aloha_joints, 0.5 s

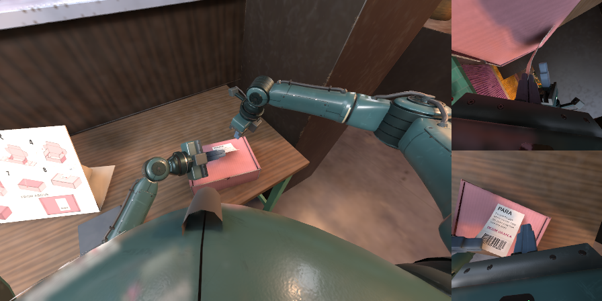R joints 73 31 -86 86 73 -68 10, 536 -91 923, 19 20 -96, 73 -69 0, 0. L joints 5 8 -22 104 60 -52 87, 455 -23 926, 43 -84 -33, 76 14 63, 0. Torso joints 465. Base. Head -5 52. Camera 104 -7 1387, 62 -6 -78, -9 -100 0
[0.086, 0.146, -0.375, 1.812, 1.039, -0.907, 1.519, 0.00, 1.269, 0.536, -1.507, 1.510, 1.272, -1.188, 0.175, 0.00, 0.465, 0.000, 0.000, 0.000, -0.092, 0.902]

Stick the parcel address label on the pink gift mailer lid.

[0.077, 0.136, -0.371, 1.765, 1.056, -0.957, 1.605, 0.00, 1.223, 0.386, -1.530, 1.433, 1.191, -1.165, 0.265, 0.00, 0.466, 0.000, 0.000, 0.000, -0.092, 0.902]
